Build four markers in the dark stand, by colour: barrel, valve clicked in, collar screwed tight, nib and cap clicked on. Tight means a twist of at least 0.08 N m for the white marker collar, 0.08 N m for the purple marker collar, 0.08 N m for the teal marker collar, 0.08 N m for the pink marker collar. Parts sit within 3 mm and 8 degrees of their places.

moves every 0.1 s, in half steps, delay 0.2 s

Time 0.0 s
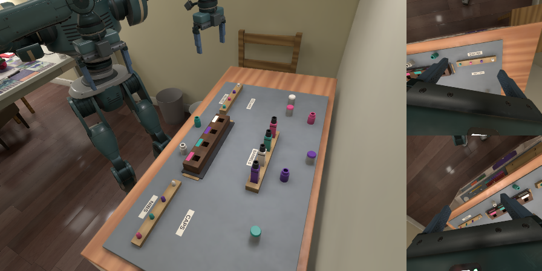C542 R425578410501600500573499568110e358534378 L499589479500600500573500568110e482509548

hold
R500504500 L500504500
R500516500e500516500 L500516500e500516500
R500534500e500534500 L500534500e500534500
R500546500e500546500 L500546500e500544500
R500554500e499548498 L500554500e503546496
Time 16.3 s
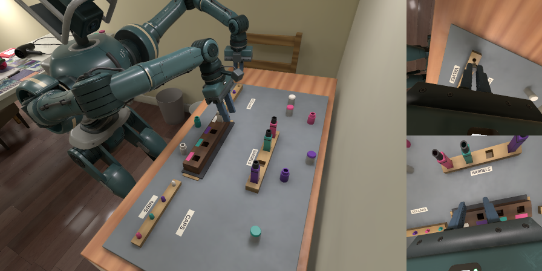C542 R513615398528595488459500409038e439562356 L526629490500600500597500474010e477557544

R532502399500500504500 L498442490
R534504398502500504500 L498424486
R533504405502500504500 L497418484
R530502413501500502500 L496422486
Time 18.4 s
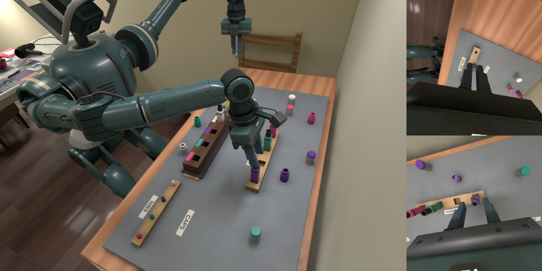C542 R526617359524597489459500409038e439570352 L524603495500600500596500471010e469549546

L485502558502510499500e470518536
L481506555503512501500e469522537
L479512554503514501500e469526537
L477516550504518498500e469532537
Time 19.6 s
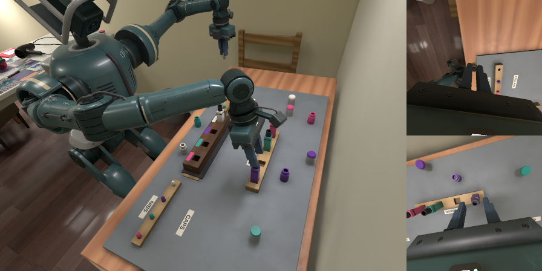C542 R526617359524597489459500409038e439570352 L512615515504600503571499430010e458576565

L493510485502516499500e504506500
Re498500501 L493512479502524499500e498488501
L492514473500532500500e506502499
L496512467499538498500e515516493
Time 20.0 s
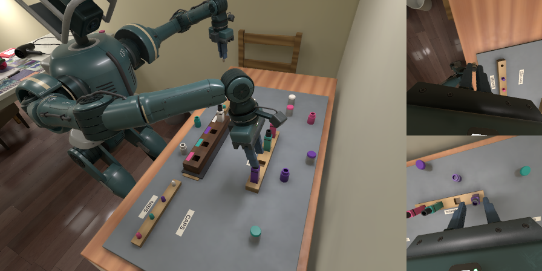C542 R526617359524597489459500409038e439570352 L510617512505600504560500420010e462588564

L495512460499540498500e523518487
L493506457501542497500e527516483
L494502454501542497500e527514483
L495500456499540498500e526508481
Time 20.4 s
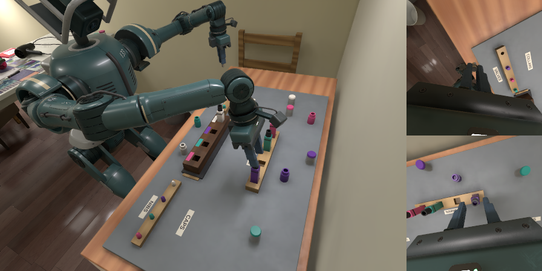C542 R526617359524597489459500409038e439570352 L509619504508600502534499406010e466591561

L496496458499538498500e526506481
L495494460499536498500e526502479
L496492467500532500500e524500480
L497492470500526500500e518498487
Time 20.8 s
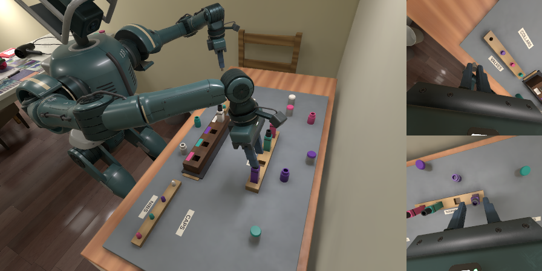C542 R526617359524597489459500409038e439570352 L508618495510600500506499400010e472593557

R500502500 L497494475499522498500e516498486
L498494481499518498500e511498490
L499496487498512501500e506498495
L498496492498508501500
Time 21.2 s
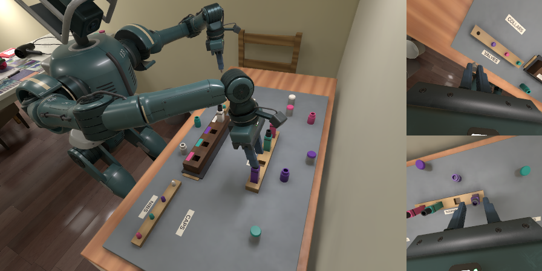C542 R526617359524597489459500409038e439570352 L507617490510599498489499401010e475593554

hold
hold
hold
R500514500500500500495 L500498480
R500530500500502500500 L498496457501500502500e535504466
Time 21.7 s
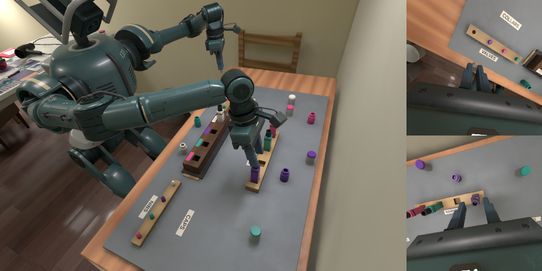C542 R526617359524597489459500409038e439570352 L507617489510599497485498401010e476592554

R499544498 L496492429502500504500e554494442
R499548498 L495488409502500504500e561476427
R500546500 L495486394502500504500e564464415
R500536500500500500477e501510497 L494488388502500504500e555454410
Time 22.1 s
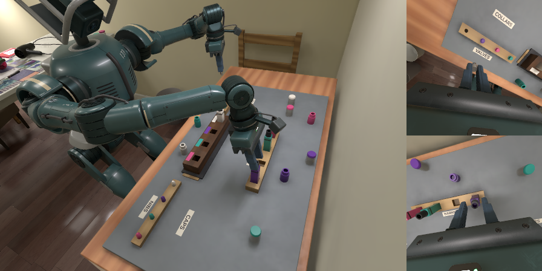C542 R526624359523597489458500409033e439574351 L506615478508600498485499401010e486591543

R500522500 L492488389500500504500e546448408
L493486391500500504500e535440409
L492486389500500504500e526438409
L495488390500500504500e520450400
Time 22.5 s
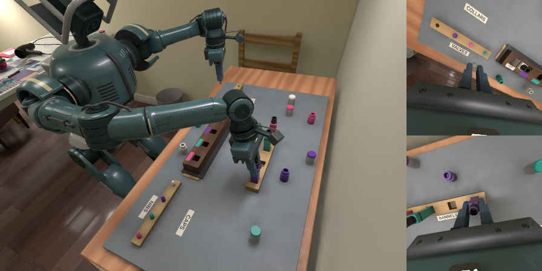C542 R526630359523597489458500409020e439575351 L505612454505600499485500401010e496580523

L497488393500500504500
R500500500 L495492403500500504500
R500490500 L495506432
R500476500 L498520463
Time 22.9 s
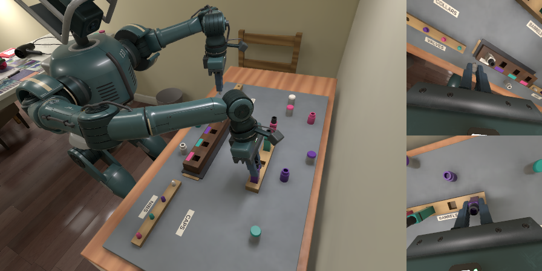C542 R526630359523597489458500409020e439575351 L504610431501600500485501401010e499573502

R501464502 L501518488500500500500
R501460502
R500464500
R500472500
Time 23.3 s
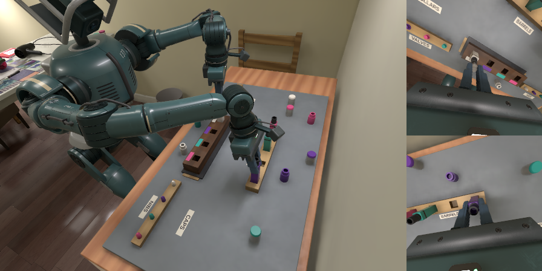C542 R526624359523597489458500409020e439572352 L504613424500600501485501401010e500574497

R500484500
hold
hold
hold
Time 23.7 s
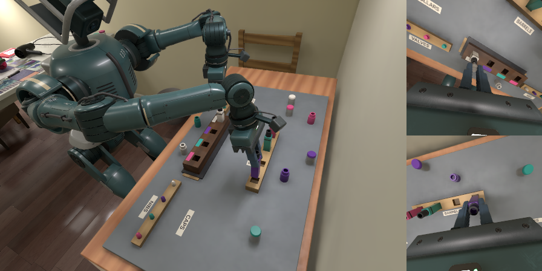C542 R526619359523597489458500409020e439571352 L504613424500600501485501401010e500574497

L498506501
L496510502
L496512502
L498512501
L500514500
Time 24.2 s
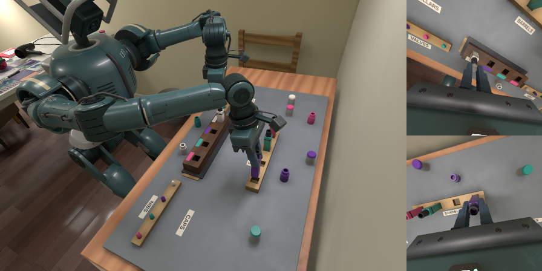C542 R526619359523597489458500409020e439571352 L503614424501600501485501401010e500575498

L500516500
L500518500
L500524500
L500526500
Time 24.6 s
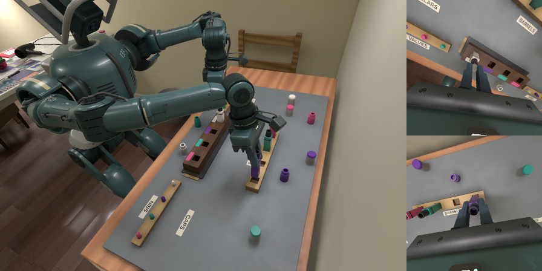C542 R526619359523597489458500409020e439571352 L503616424501600500485500401010e500576498

L500526500
L500532500
L501538502
hold
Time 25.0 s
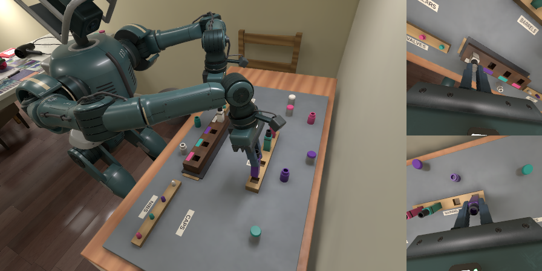C542 R526619359524597489458500409020e439571352 L503618424501600500485500401011e500577498

R502502499
hold
hold
L501516502
L501508502501500502513
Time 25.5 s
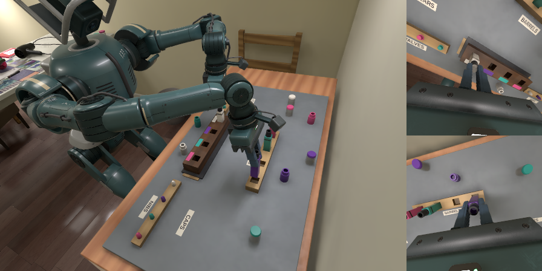C542 R525619359524597489458500409020e439571352 L503619424501600500485500401011e500578498

L501506502
hold
L498506501
R499500503 L499502503
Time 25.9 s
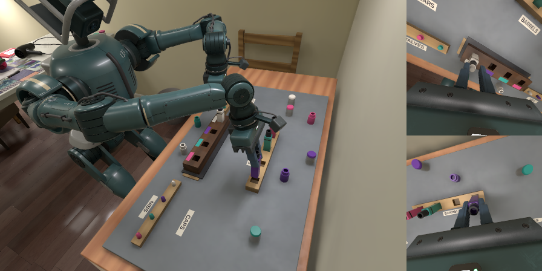C542 R526620359523597489458500409020e439571352 L503619424501600500485500401023e500578498

R492500515 L501490502
R481498531 L502478504501500502505e497482499
R470494554 L510468513500502500500
R459492572 L523470527
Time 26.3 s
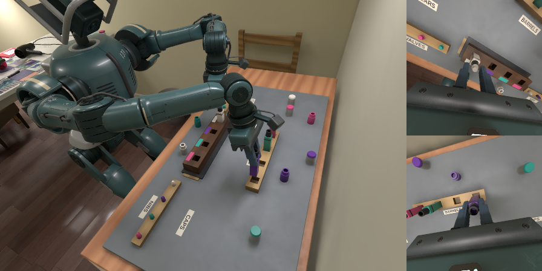C542 R524619362524597489458500409020e438570351 L503617425500600500485500401028e500576498

R453494584 L539482546500504500500
R448494588 L550496560500508500500
R449494590 L559504570500510500500
R449492590 L560506571500508500500
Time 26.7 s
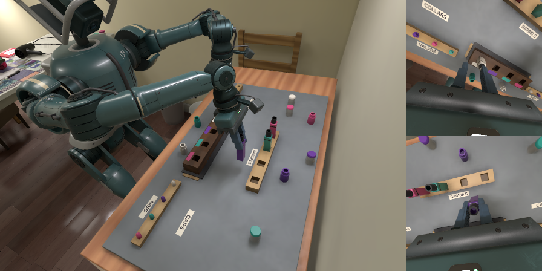C542 R516618376524596489458500409020e436566349 L509613432500600500483500401028e500575503

R447494591 L558506568500508500500e491504548
R448492588 L552504560500508500500
R451494585 L538502544
R457498578 L525504530502502499500
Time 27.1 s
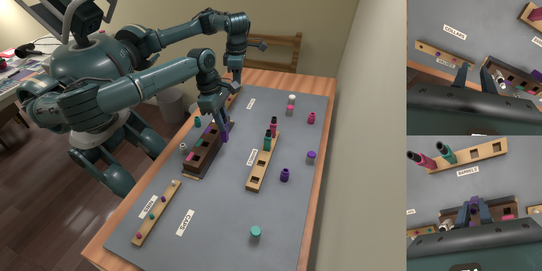C542 R503617398524597489458500409020e436561352 L523614448500600500476500403028e498577516

R471512551 L513502514502502499500
R485524525
R496520506
hold
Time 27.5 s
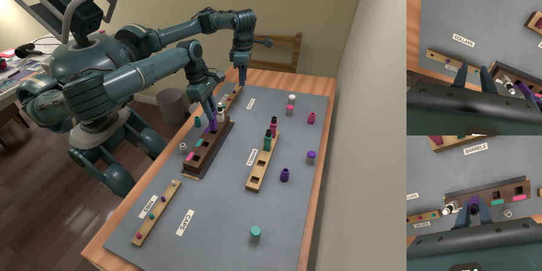C542 R496619409523597489458500409020e438560356 L526615452500600500474500403028e497578519

R500500500
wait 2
R500508500
R500516500
R500526500
